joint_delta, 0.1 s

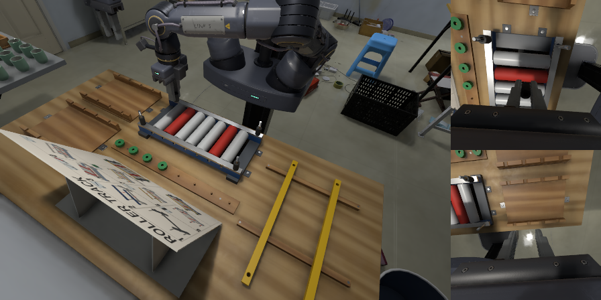R joints -17 14 -38 89 -11 74 -19, 423 -383 1060, 0 0 -100, 3 -100 0, 34. L joints -16 67 50 74 -59 82 -15, 450 -129 941, 0 0 -100, -100 -2 0, 16. Torso joints 505. Camera 878 279 1372, -57 -27 -77, -50 86 7

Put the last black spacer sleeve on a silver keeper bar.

L443509509495509510555484
